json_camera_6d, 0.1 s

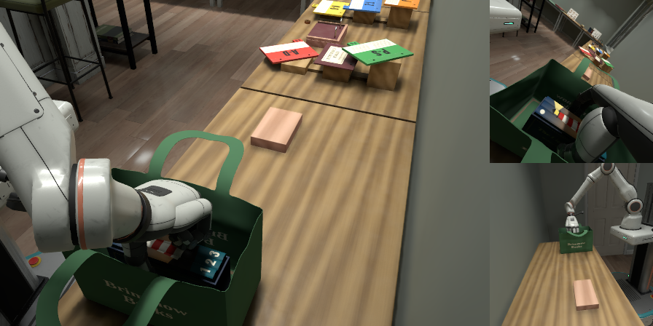R -131 151 634, 0 76 64, 37 -60 71, 69, tips 21 21 177, 33 112 178, 9 112 178, -14 57 93, -31 55 84. Base. Camera 631, 0 -76 -65
{"arm": {"position": [-0.131, 0.151, 0.634], "rotation": [-0.930, -0.234, 0.282, 0.366, -0.600, 0.711], "gripper": 0.069, "thumb": [0.021, 0.021, 0.177], "index": [0.033, 0.112, 0.178], "middle": [0.009, 0.112, 0.178], "ring": [-0.014, 0.057, 0.093], "little": [-0.031, 0.055, 0.084]}, "base": [0.000, 0.000, 0.000]}

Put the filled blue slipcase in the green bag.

{"arm": {"position": [-0.132, 0.130, 0.617], "rotation": [-0.930, -0.235, 0.281, 0.367, -0.601, 0.710], "gripper": 0.069, "thumb": [0.021, 0.022, 0.177], "index": [0.033, 0.112, 0.178], "middle": [0.009, 0.112, 0.178], "ring": [-0.014, 0.057, 0.093], "little": [-0.030, 0.055, 0.084]}, "base": [0.000, 0.000, 0.000]}
